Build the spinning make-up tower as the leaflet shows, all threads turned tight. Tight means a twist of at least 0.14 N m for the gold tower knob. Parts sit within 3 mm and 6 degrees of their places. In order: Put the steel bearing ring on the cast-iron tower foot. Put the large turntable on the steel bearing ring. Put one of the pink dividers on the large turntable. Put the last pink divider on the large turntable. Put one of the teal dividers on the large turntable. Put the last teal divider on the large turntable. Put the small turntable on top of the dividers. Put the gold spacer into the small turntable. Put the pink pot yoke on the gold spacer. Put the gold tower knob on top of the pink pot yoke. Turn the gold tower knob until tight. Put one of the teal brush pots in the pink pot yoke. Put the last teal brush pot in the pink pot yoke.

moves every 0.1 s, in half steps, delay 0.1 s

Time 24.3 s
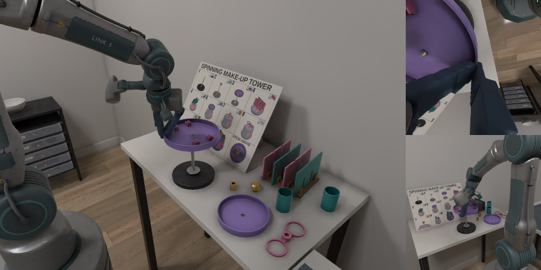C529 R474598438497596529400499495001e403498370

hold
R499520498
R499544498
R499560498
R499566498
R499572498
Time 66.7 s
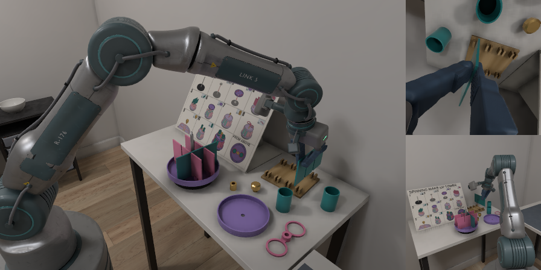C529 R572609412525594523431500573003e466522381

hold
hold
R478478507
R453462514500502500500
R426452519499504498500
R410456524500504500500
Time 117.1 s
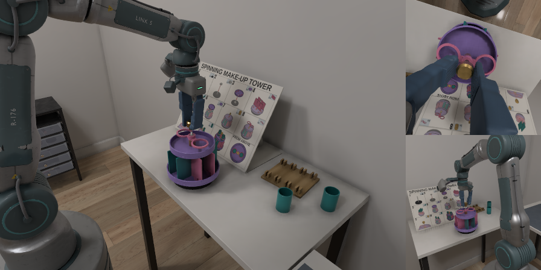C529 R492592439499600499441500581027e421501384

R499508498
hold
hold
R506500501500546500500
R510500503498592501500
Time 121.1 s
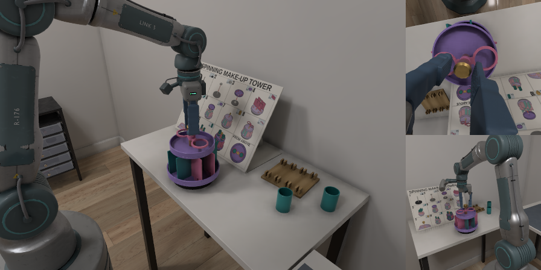C529 R493595441500600500470500595038e422501385

R485498487500390500500
R489496483501392502500
R494498482501392502500
R497498482500390500500
R499498483502390499500
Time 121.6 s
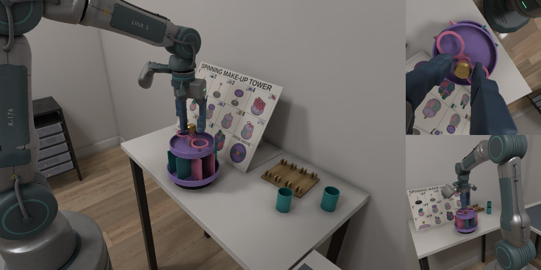C529 R490595438500600500402500521038e419500382

R505498484502390499500
R509498485500390500500
R508498491500414500462
R505498496499460498500
R500498497499490498500
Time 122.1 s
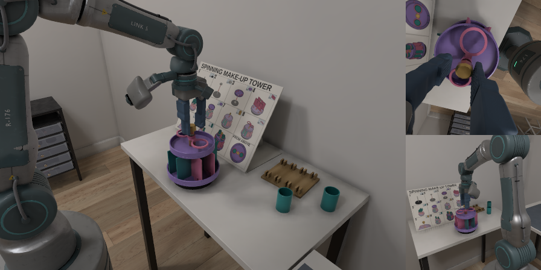C529 R492595434500600501430500428032e419500381

hold
R496496501500526500500
R492498506500572500500
R493498510500602500500
R494498512500608500500
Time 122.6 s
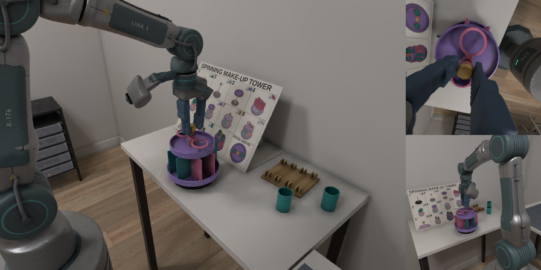C529 R492595435500600500415500447028e418500381

R497496512501610502500
R500496513501610502500
R503498513500610500500
R504498512500610500500
R507496510501610502500
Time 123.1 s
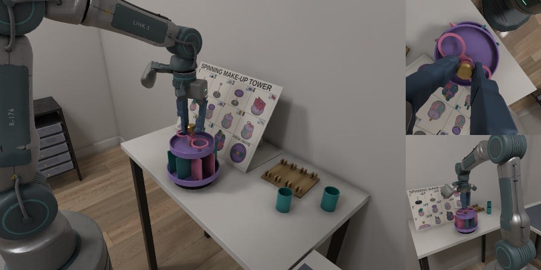C529 R491595438500600499412501547027e420500383

R509498508502610499500
R512496506502610499500
R512496503502610499500
R513498500499610498500
R513496497499610498500
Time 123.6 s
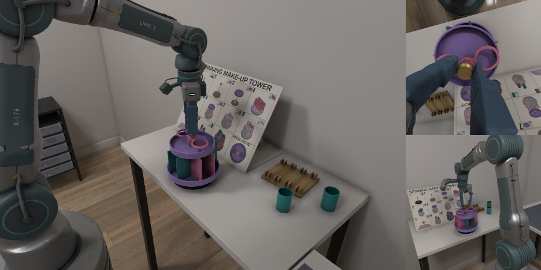C529 R495595440499600500507500600028e423501385

R511496494499610498500
R510496493499610498500
R508496491497610500500
R506496488497610500500
R503496488498610501500
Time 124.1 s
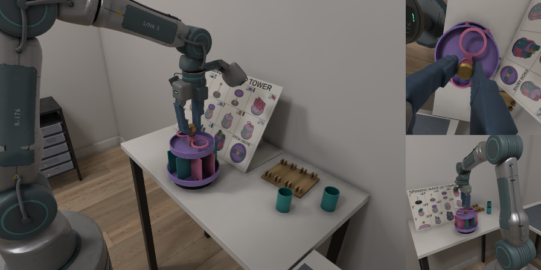C529 R497595438500600500585500553028e424502385

R500496487498610501500
R497496487498610501500
R495496486498610501500
R494496489498586501500
R496496495498542501500
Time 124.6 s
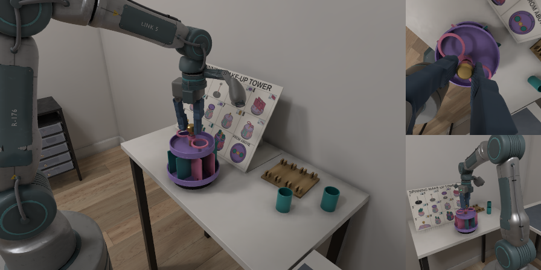C529 R498595435501600501588500452028e422501383

hold
hold
R500496500500500500510
hold
hold
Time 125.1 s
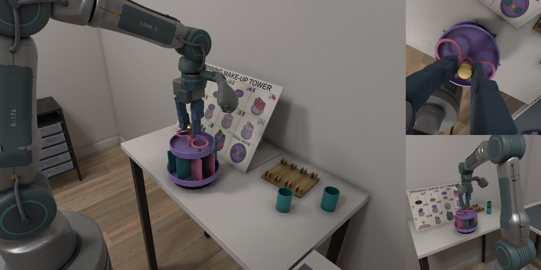C529 R497595434500600500577500437028e422501383

R496498498
R497498500500490500500
R502498503500452500500
R506498508500412500500
R506498511500394500500
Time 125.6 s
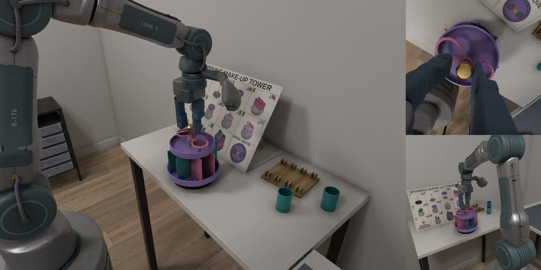C529 R498595435500600500586500450038e423501384

R501498514502390499500
R497498515502388499500
R493498513502390499500
R490498513503390500500
R487498510503390500500
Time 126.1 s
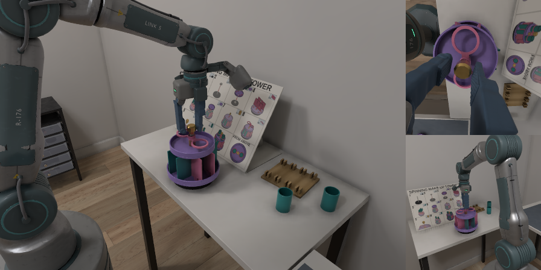C529 R498595439500600499587500549038e424502386

R486498508502390499500
R484496505502390499500
R483498501500390500500
R482498496500390500500
R484498495501390502500
